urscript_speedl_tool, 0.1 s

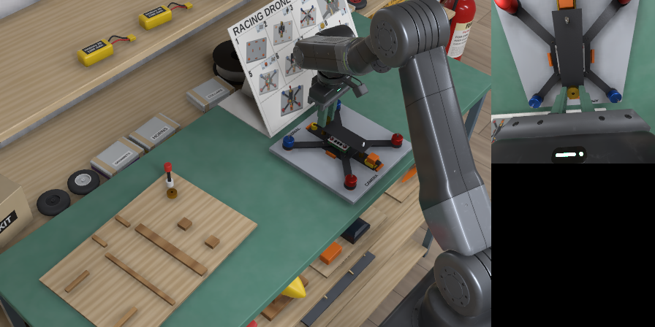R 209 1072 1172, 0 100 0, -67 0 -74, 22. Base. Camera 2004, 1 73 69, 100 -1 0

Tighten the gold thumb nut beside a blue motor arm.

speedl(in_tool([0.000, 0.000, 0.004, 0.00, 0.00, 0.00]), a=5)
rq_move(178)
set_base([0.000, 0.000, 0.00])
